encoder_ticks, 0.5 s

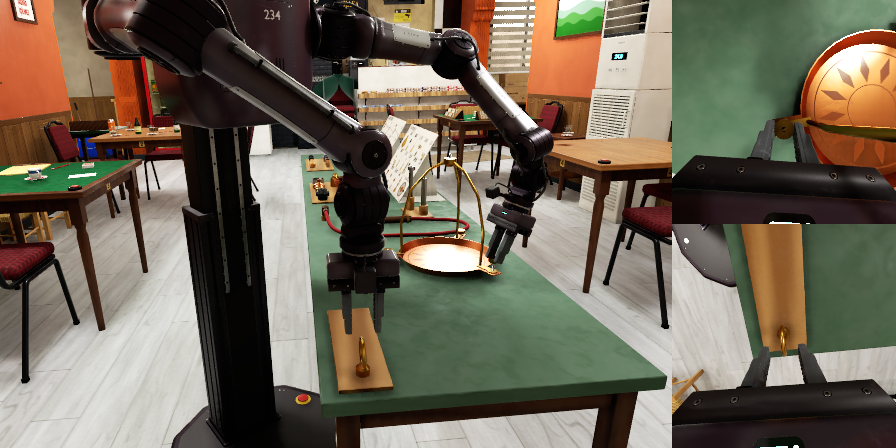R joints 86 5 -125 82 -54 1 22, 445 -10 102, 0 0 -100, 56 83 0, 37. L joints 73 68 -123 65 -48 34 -19, 356 492 61, -13 -35 -93, -94 35 -1, 24. Torso joints 812. Base. Camera 955 -445 492, -76 57 -31, 61 79 -3
3032,2102,622,2976,1432,2063,2302,37,2874,2816,647,2782,1502,2432,1837,24,812,0,0,2048

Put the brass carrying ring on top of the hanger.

3032,2102,622,2977,1432,2062,2302,37,2848,2794,649,2756,1521,2440,1842,0,812,0,0,2048
